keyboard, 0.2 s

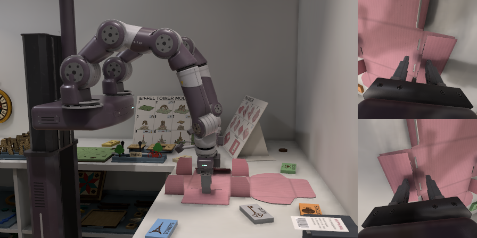R 85 406 1232, 4 96 28, 14 -29 95, 44. L 123 405 1484, -5 96 -28, 16 28 95, 44. Base. Camera 1208, 0 15 99, 100 2 0

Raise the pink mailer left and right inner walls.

R> d1 f5 w1 i4 l1 L> f5 s1 k3 x1
